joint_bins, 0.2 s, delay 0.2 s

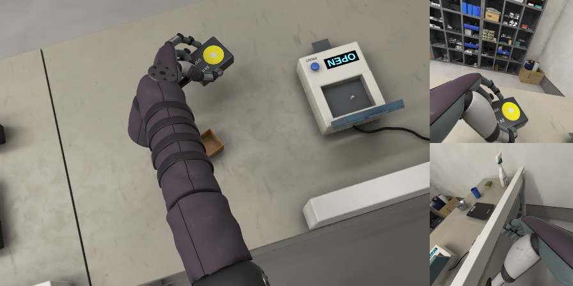R joints -43 2 -10 128 -52 25 125, 534 14 240, 19 73 -66, 78 -52 -35, 114, tips 15 -24 137, 21 109 141, 4 109 141, -13 110 136, -28 111 118. L joints 41 24 -10 73 55 27 -17, 587 691 128, 66 -34 -67, -46 -89 -2, 42, tips 15 -1 140, 15 -79 140, 7 -38 65, -10 -37 57, -23 -36 52. Torso joints 402. Camera 201 411 1009, 25 19 -95, 47 -88 -5

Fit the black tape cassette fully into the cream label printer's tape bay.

128 128 128 128 128 128 128 255 128 128 128 128 128 128 128 128 128 128 128 128 128 128 128 118 123 133 140 126 122 125 61 128 128 128 128 128 128 128 128 128 128 128 128 128 128 128 128
